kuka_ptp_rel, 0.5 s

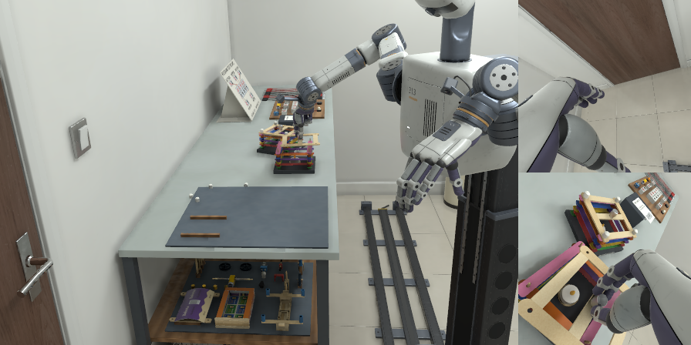R joints 65 122 -95 111 53 -66 106, 192 -707 145, 0 1 -100, -17 -99 -1, 12, tips 15 31 125, 24 58 126, 7 58 125, -10 40 63, -21 40 57. L joints 66 106 -40 133 94 -73 33, 374 388 368, 0 0 -100, -100 0 0, 96, tips 15 12 123, 21 -106 124, 4 -106 125, -13 -107 122, -28 -104 102. Torso joints 747. Base. Camera 898 1110 761, -26 -89 -37, -95 30 -6

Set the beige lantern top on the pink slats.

R: PTP_REL {A1 0.16, A2 -3.17, A3 0.08, A4 -5.67, A5 1.29, A6 0.26, A7 0.06}
R: GRIP(0.0)
L: PTP_REL {A1 -0.06, A2 -0.17, A3 0.12, A4 0.00, A5 -0.09, A6 -0.14, A7 0.12}
